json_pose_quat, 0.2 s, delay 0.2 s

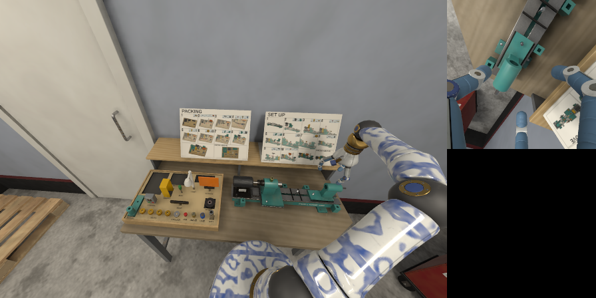R 517 -342 242, 1 1 -100, 100 1 1, 91, tips 0 -54 147, 46 27 147, -46 27 147. Base. Head 4 42. Camera 24 156 811, 74 5 -67, 7 -100 0
{"arm": {"position": [0.517, -0.342, 0.242], "rotation": [0.001, -0.705, -0.709, -0.006], "gripper": 0.091, "thumb": [0.000, -0.054, 0.147], "index": [0.046, 0.027, 0.147], "middle": [-0.046, 0.027, 0.147]}, "base": [0.000, 0.000, 0.000], "head": [0.068, 0.733]}

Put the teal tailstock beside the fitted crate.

{"arm": {"position": [0.522, -0.363, 0.189], "rotation": [-0.003, -0.707, -0.707, -0.001]}}
